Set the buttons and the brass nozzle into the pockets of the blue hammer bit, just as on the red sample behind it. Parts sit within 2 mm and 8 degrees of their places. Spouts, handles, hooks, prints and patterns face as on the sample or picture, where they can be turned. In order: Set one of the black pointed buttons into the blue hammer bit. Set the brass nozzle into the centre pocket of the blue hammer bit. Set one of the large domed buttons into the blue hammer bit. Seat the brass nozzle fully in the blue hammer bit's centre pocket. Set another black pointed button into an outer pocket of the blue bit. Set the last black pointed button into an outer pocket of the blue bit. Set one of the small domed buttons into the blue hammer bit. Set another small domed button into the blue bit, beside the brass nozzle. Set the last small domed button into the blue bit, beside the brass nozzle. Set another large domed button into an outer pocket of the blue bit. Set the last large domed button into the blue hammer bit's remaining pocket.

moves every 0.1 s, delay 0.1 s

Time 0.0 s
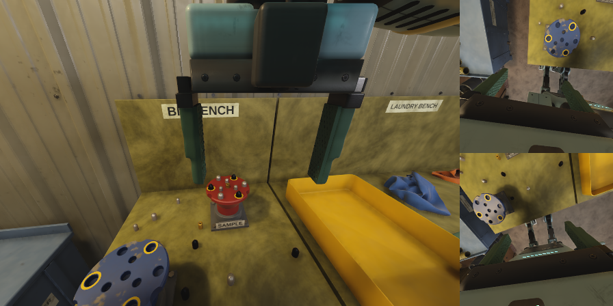C524 R504525285500600500600500500110e574499275 L422527274499600500600501499110e375492215 E500524

hold
B499502501
B497508505
B494515510
B490522515
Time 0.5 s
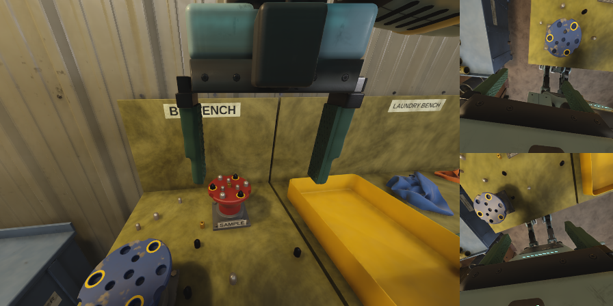C524 R504525285500600499600500500110e574499275 L422527274499600500600501499110e375492216 E500524

B488527519
B486531521
B485533522
B486532521
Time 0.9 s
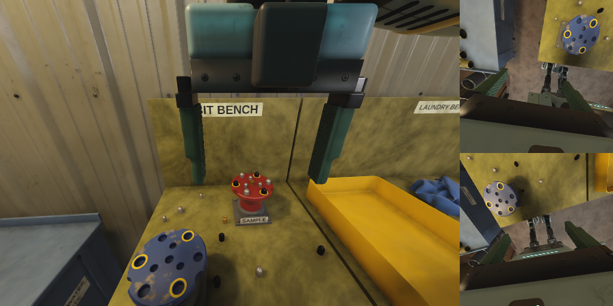C524 R504525285500600499600500500110e576499275 L422527274499600500600501499110e377492217 E500524

B487530520
B488526518
B491520514
B494513509
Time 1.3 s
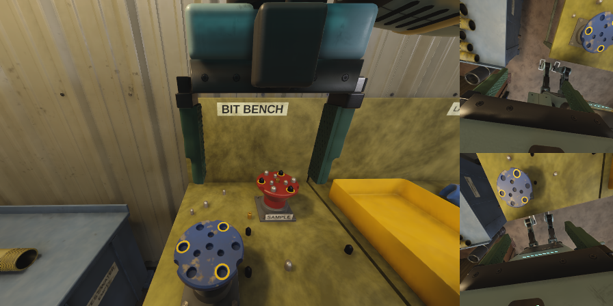C524 R504525285500600500600500500110e574499275 L422527274500600500600500499110e375492215 E500524

B497506504
hold
hold
hold
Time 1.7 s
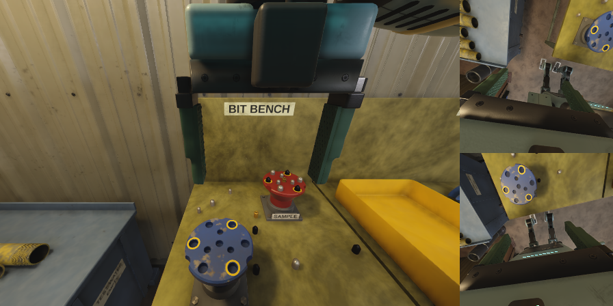C524 R504525285500600500600500500110e573499275 L422527274499600500600501499110e375492215 E500524

hold
hold
hold
hold
R503509504499503500460
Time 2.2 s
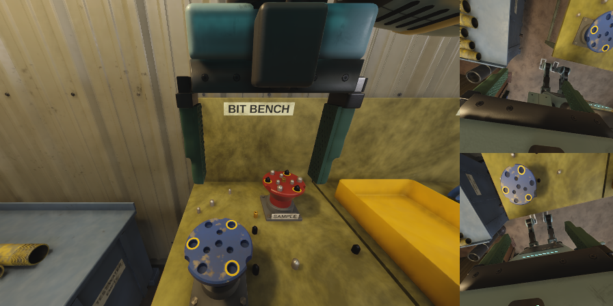C524 R504525285500600500600500500110e574499275 L422527274499600500600501499110e375492215 E500524

R505518507498508500460
R508527511497512501460
R510532513496515501460
R511536515495517501460e517516506
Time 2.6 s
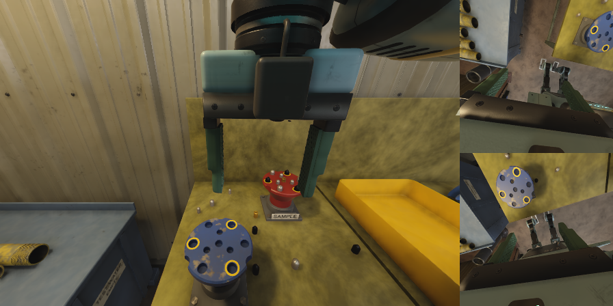C524 R506532288500600497599500490079e577503277 L422527274499600500600501499110e375492215 E500524

R510536515495518501469
R509536514496518501500
R509537514496518502500
R509537514496518502500
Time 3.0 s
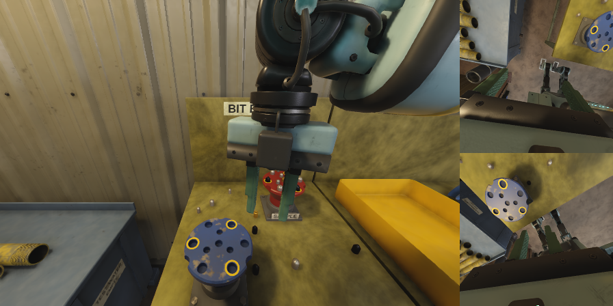C524 R511549295496599490592500461034e586512281 L422527274499600500600501499110e375492215 E500524

R508537515496518502500e516517503
R507537514496518503500
R507537514497518503500
R507538514497517503500
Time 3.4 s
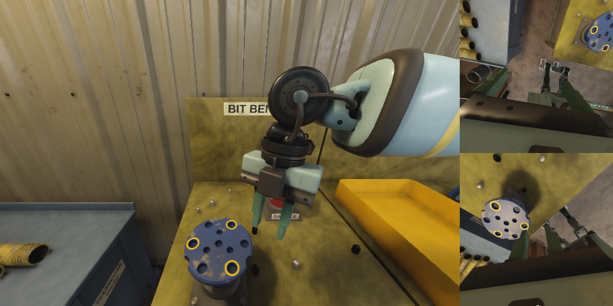C524 R514564300490598486580500440034e591518282 L422527274499600500600501499110e375492215 E500524

R507537514497517503500
R506538514497518504500e513518500
R504538513498518504500
R503539513498518504500
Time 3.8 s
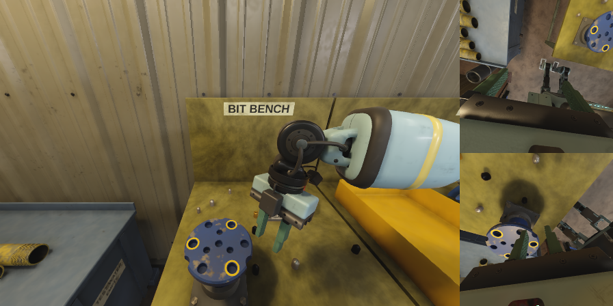C524 R517582306480597485559500419034e598529283 L422527274499600500600501499110e375492215 E500524

R502539513498517504500
R501539512498517504500
R499537510499517504500
R497532506499514504500e503514501
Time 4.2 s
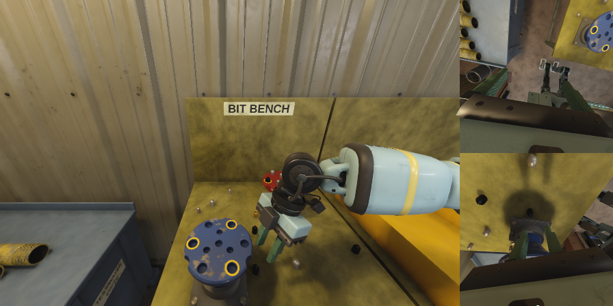C524 R517597311472595488539500408034e600536283 L422527274499600500600501499110e375492215 E500524

R495526503499509503500e500510502
R495517502500504501500
R497510501
R498503500501501500500
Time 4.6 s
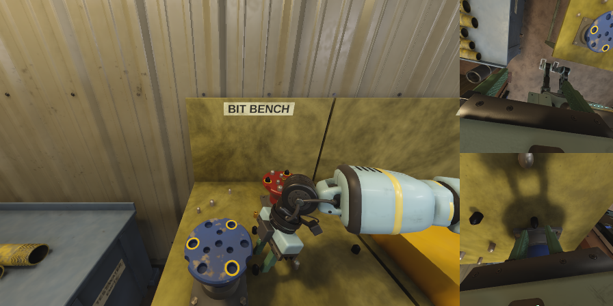C524 R516609313467594491525499403034e601542284 L422527274499600500600501499110e375492215 E500524

hold
R500500500500500500500
R500501500
R500501500
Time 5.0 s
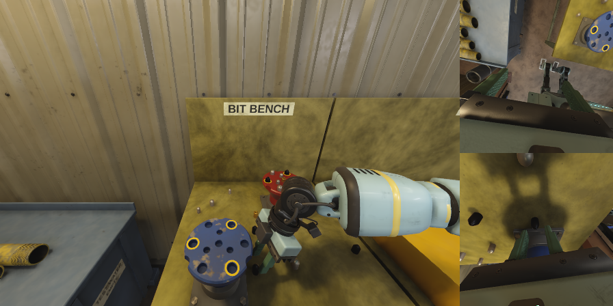C524 R515610313467594492525500403034e600542284 L422527274499600500600501499110e375492215 E500524

hold
hold
R498502500
R497504500
R496507500
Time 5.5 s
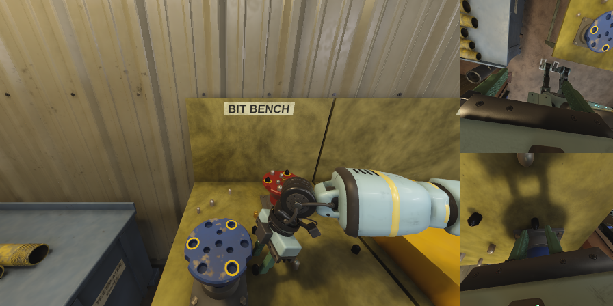C524 R515610313467594492525500403034e600543285 L422527274499600500600501499110e375492215 E500524

R496509500
R496510500
R497509500
R499508500
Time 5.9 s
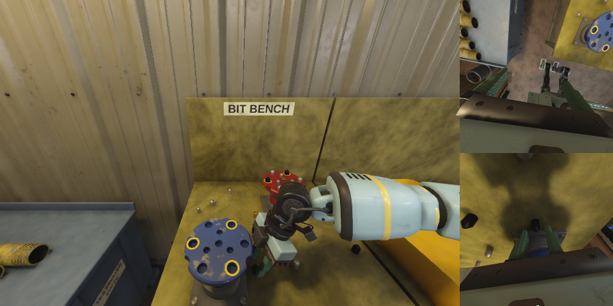C524 R513614313467594491525500403034e599544285 L422527274499600500600501499110e375492215 E500524

R499506500
hold
hold
R500500500500500500467
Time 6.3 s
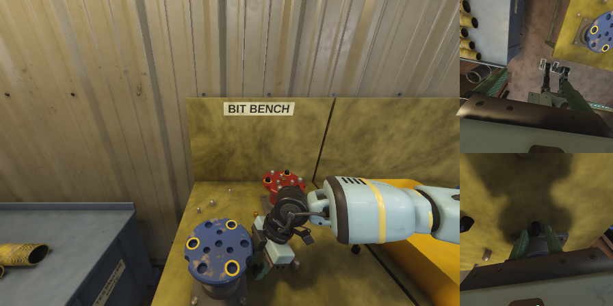C524 R513616313467594491525500403034e598545286 L422527274499600500600501499110e375492215 E500524

hold
hold
hold
R501498500
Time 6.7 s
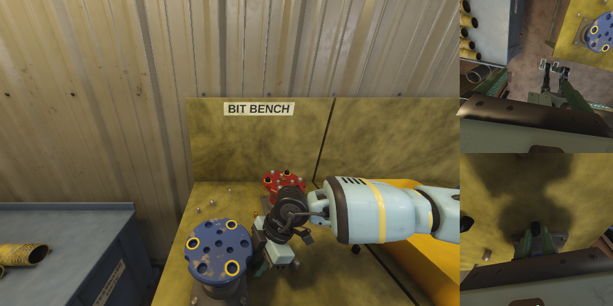C524 R513616313467594491525500403018e598545286 L422527274499600500600501499110e375492215 E500524

R505489500
R508478501
R511465503e510482492 Le500500501
R510454504e509478491
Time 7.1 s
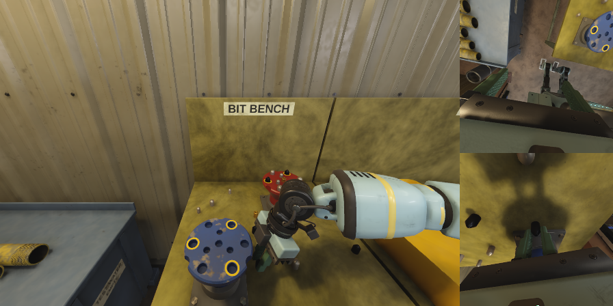C524 R516608313467594492525500403018e601541284 L422527274499600500600501499110e375492215 E500524

R505448506e504477493
R497448508e495478498
R485451510e485478503
R475457512e474479508
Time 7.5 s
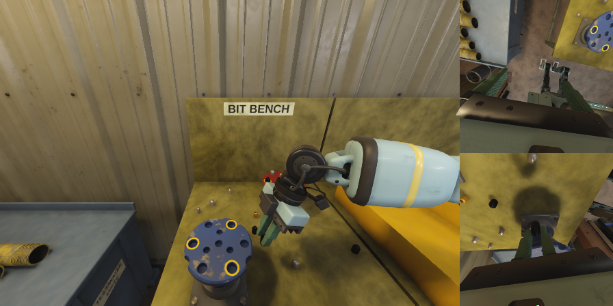C524 R516588316467594492525500403018e601534282 L422527274499600500600501499110e375492215 E500524

R465467513e465484512
R460477513e461488513
R465493509500500501500
R476505506
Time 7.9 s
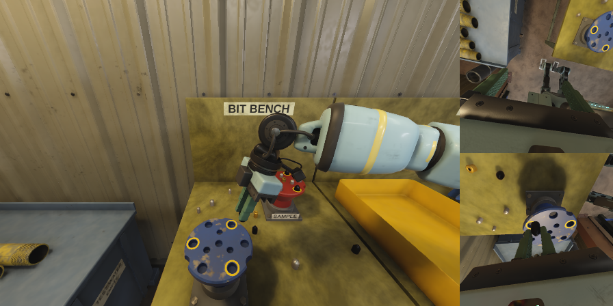C524 R501576322467594491525500403018e587527287 L422527274499600500600501499110e375492215 E500524

R489510504
R497507501
R500504500
hold
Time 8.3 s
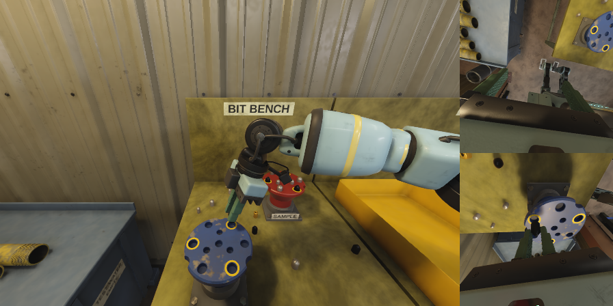C524 R496579323466594491525500403018e581528289 L422527274499600500600501499110e375492215 E500524

R501501500
hold
hold
R500500500
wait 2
R499505501
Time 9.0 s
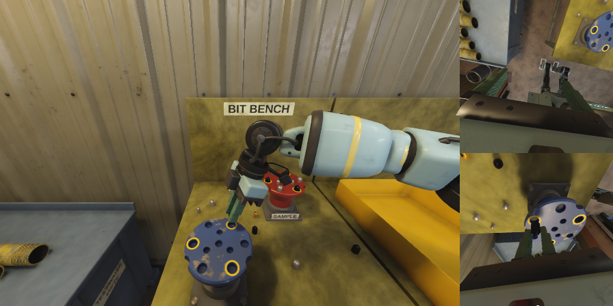C524 R497579323467594491525500403018e581529289 L422527274499600500600501499110e375492215 E500524

R499510501
R499511501
R500509500
R500510500
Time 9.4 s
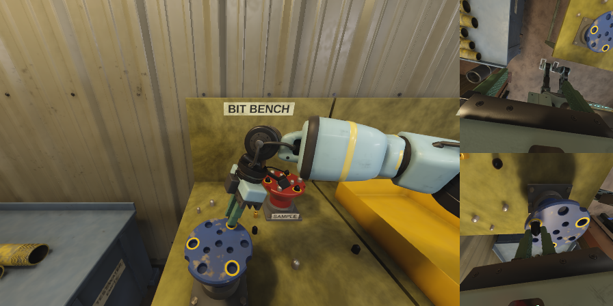C524 R496583323467594491525500403018e581530290 L422527274499600500600501499110e375492215 E500524

R501514500
R501515500
R502515499
R502516499
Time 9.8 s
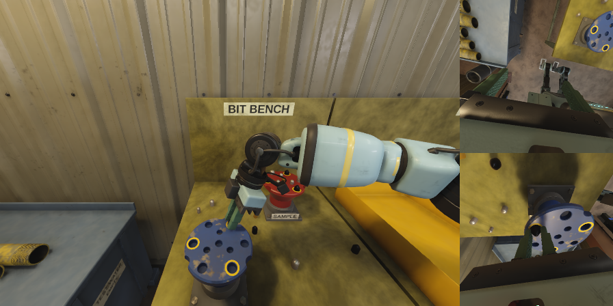C524 R496586323466594492525501403018e582532291 L422527274499600500600501499110e375492216 E500524

hold
hold
R501508500
R500502500499500498510
R500501500500500498508
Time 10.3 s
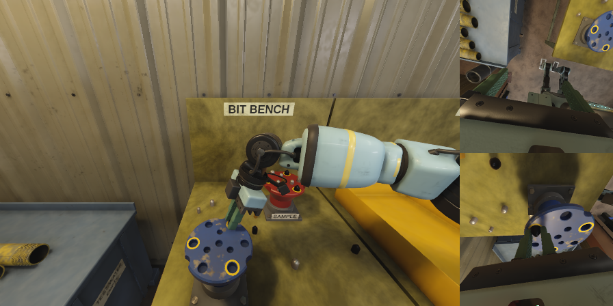C524 R497586323465593492525501403018e582533291 L422528274499600500600501499110e375492216 E500524

hold
hold
R500499500
R501491500500499499500e498491498
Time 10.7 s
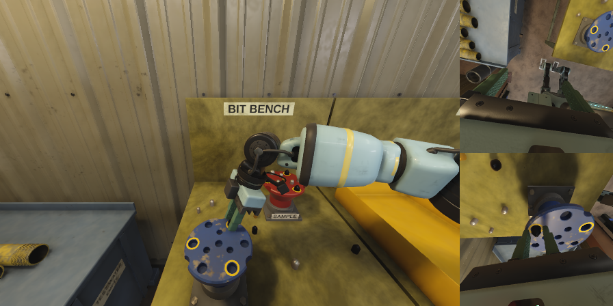C524 R496586323467594492525500403026e581532290 L422527274499600500600501499110e375492215 E500524

R502483503501498498500
R507485511502497494500
R513495520502496491504
R519508530503495488500
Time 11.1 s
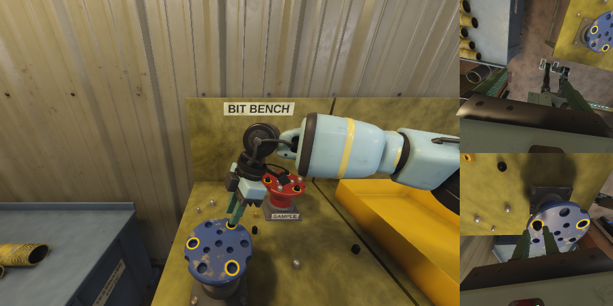C524 R498581325471595492527500404026e579528290 L422527274499600500600501499110e375492215 E500524

R523519536505494486500
R523525537506494486500
R523527536506493485500
R523529534506493485500
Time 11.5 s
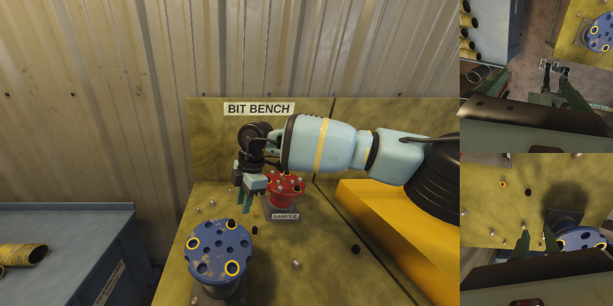C524 R507587339490599496535500406030e571530292 L422527274499600500600501499110e375492215 E500524

R522530534507493485500
R521530533508493486500
R519529530507494487500
R516524522506496491500
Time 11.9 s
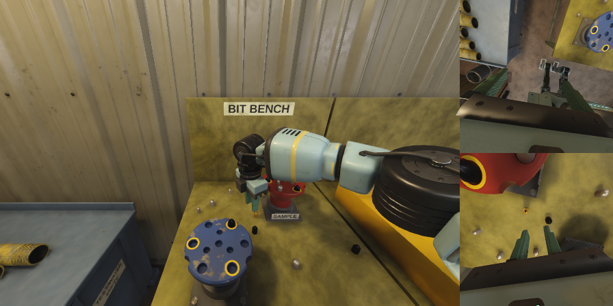C524 R518602355514599507546500411030e560538295 L422527274499600500600501499110e375492215 E500524

R511518515504497494500
R507512508
R503507503
R501503502
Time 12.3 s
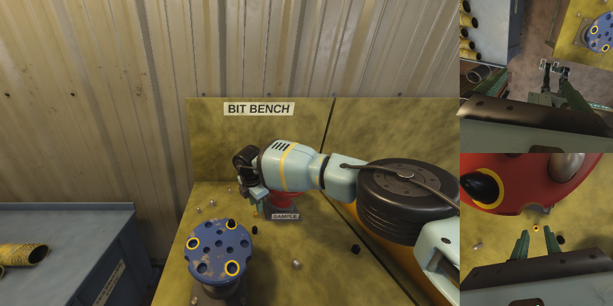C524 R522608360521597511549499413030e558541296 L422527274499600500600501499110e375492215 E500524

R500502501
R500501500
hold
hold
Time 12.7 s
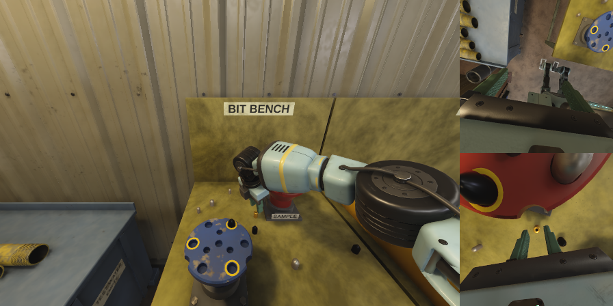C524 R522609361521597512549500413030e558542296 L422527274499600500600501499110e375492215 E500524

hold
R500506500
R500511501
R500514501
R500513501
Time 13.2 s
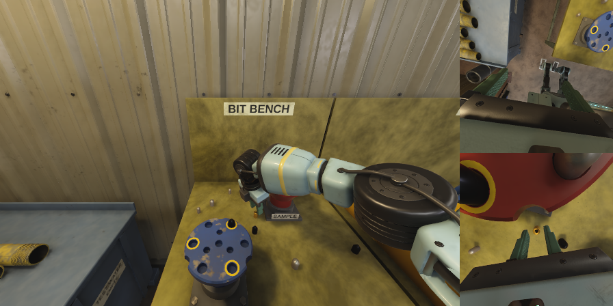C524 R522613361521597512549500413030e557544296 L422527274499600500600501499110e375492215 E500524

R500511500
R501507500
hold
hold
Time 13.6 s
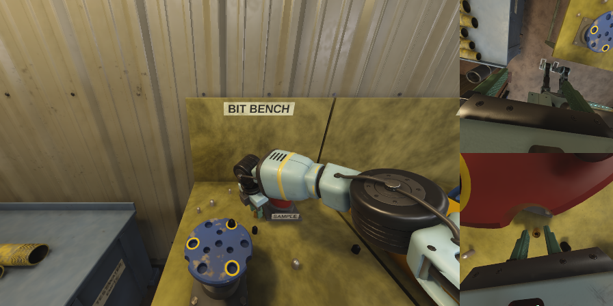C524 R523616361521597511549500413030e557546296 L422527274499600500600501499110e375492215 E500524

R499500501501500500470
hold
R500500500500500500500
hold
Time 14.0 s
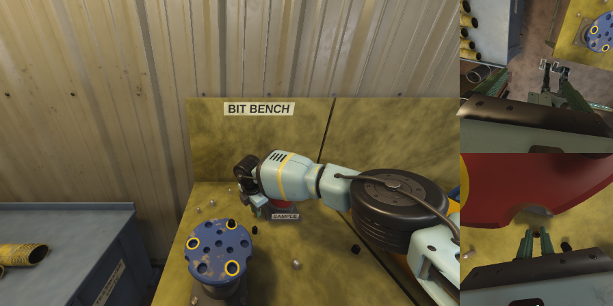C524 R522616361521597512549500413015e557546296 L422527274499600500600501499110e375492215 E500524

R500498499
R496490498
R491479495e497484498
R485466491
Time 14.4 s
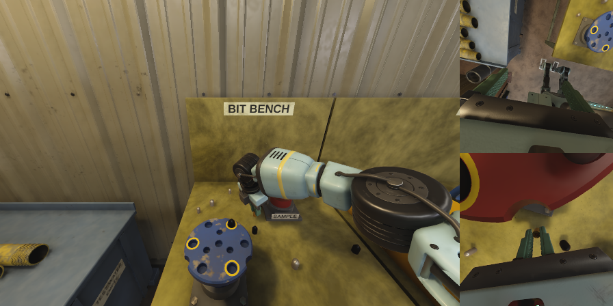C524 R521612360521597512549500413015e557542296 L422527274499600500600501499110e375492215 E500524

R481458487
R478455482
R478456479
R478459474
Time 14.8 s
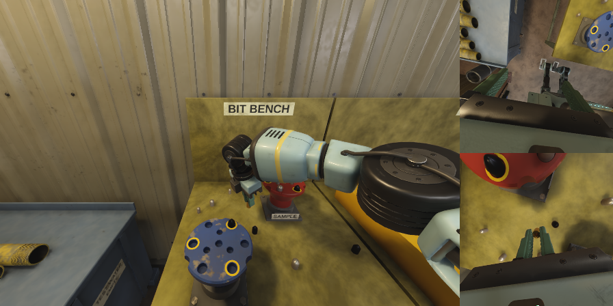C524 R513596355521597512549500413015e555534294 L422527274499600500600501499110e375492215 E500524

R477462470
R477467464
R477473460
R477480456e498477490
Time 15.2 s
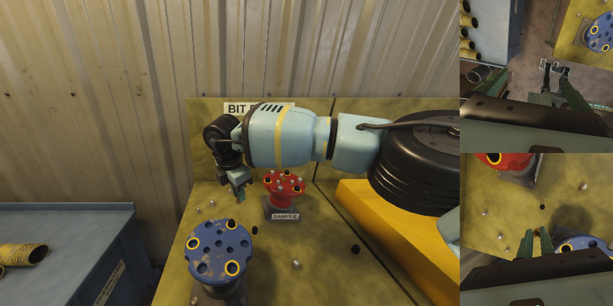C524 R503580341521597513549501413015e554523291 L422527274499600500600501499110e375492215 E500524

R478487453
R480496451
R483502453
R488507462
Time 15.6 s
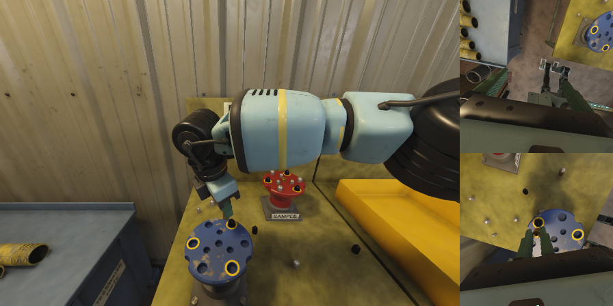C524 R493576318521597513549501413015e553514287 L422527274499600500600501499110e375492215 E500524

R492510473
R496510486
R499508496
R500504500
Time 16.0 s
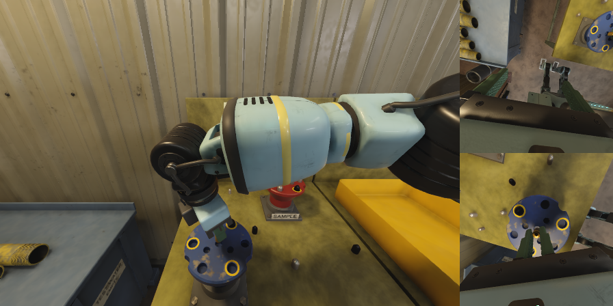C524 R491580311521597512549500413015e553514287 L422527274499600500600501499110e375492215 E500524

R500502500
R500501500
hold
hold
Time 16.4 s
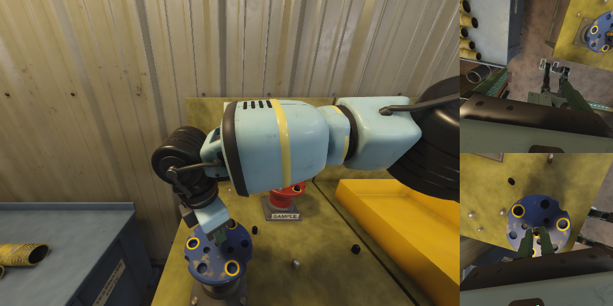C524 R491580311521597512549500413015e553514287 L422527274499600500600501499110e375492215 E500524

R500504501
R501508501
R501509500
R500509500e499502501
R500512500e498502501
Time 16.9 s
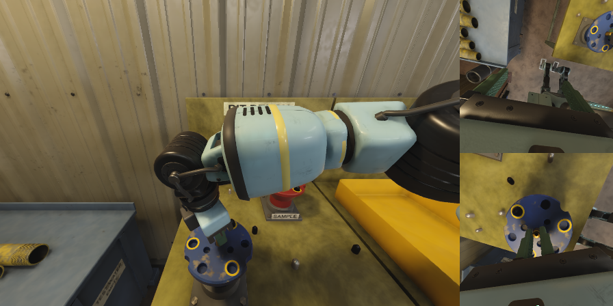C524 R491583311521597512549500413015e553515287 L422527274499600500600501499110e375492215 E500524

R501517500
R502521500
R503520499
R502516499
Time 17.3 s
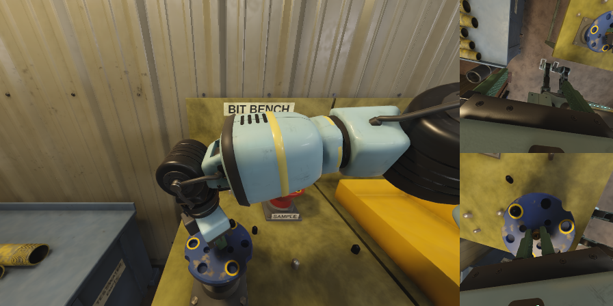C524 R491586311521597512549501413016e553516288 L422528274499600500600501499110e375492215 E500524

hold
hold
hold
R501509500
R500503500499500499510
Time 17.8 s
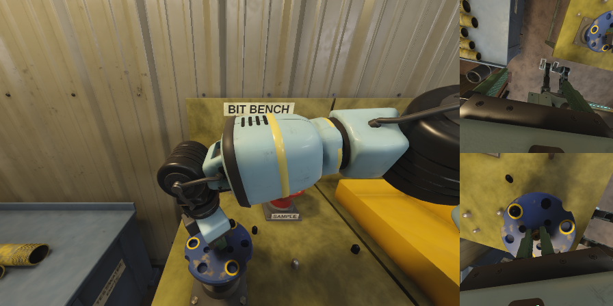C524 R491586311521597512549501413015e553517288 L422528274499600500600501499110e375492216 E500524

R500501500500500499508
hold
hold
hold
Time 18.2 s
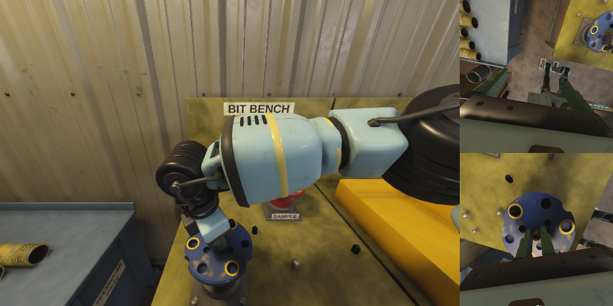C524 R491586311521597512549500413022e552517288 L422527274499600500600501499110e375492215 E500524

hold
R501499499
R502490500499499501500
R505481501499498502500
R519482503499496502500
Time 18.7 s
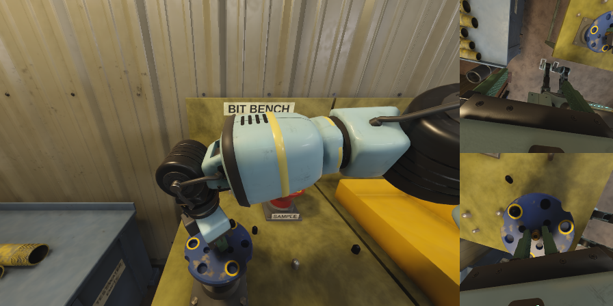C524 R491585311521597512550500413023e553516288 L422527274499600500600501499110e375492215 E500524

R535489504498494503510
R546500506497492504500e552502497
R551510507496490504500e556508495
R551517507496490504500e556515494
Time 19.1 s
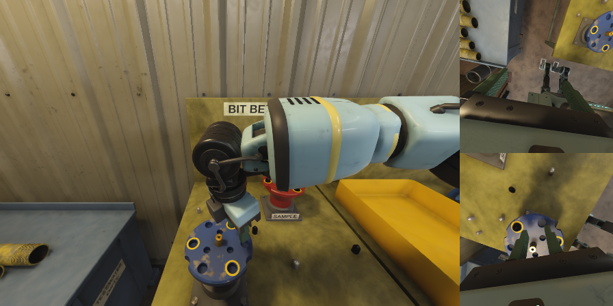C524 R504580312515598511557500418033e569515286 L422527274499600500600501499110e375492215 E500524

R550521507496491504500e554519492
R548526506496491504500e550522490
R546530505496490504500e545523488
R542534505495490504500
